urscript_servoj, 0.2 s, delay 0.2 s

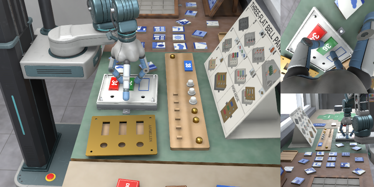R joints -13 80 0 132 0 48 -67, 330 -211 48, 0 1 -100, 100 1 0, 33, tips 0 -26 157, 122 0 139, 0 26 158, -122 0 140. Torso joints 501. Base. Camera 457 -1209 725, -7 80 -59, 100 7 -3
servoj([-0.2265, 1.3924, -0.0029, 2.3095, -0.0063, 0.8403, -1.1709])
rq_move(203)
set_thumb([0.000, -0.026, 0.157])
set_index([0.122, 0.000, 0.139])
set_middle([0.000, 0.026, 0.158])
set_ring([-0.122, 0.000, 0.140])
set_torso([0.501])
set_base([0.000, 0.000, 0.0000])

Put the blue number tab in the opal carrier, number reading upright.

servoj([-0.3244, 1.2844, -0.0215, 2.2477, -0.0083, 0.9196, -0.9636])
rq_move(200)
set_thumb([0.000, -0.027, 0.158])
set_index([0.124, 0.000, 0.138])
set_middle([0.000, 0.026, 0.157])
set_ring([-0.124, 0.000, 0.138])
set_base([0.000, 0.000, 0.0003])
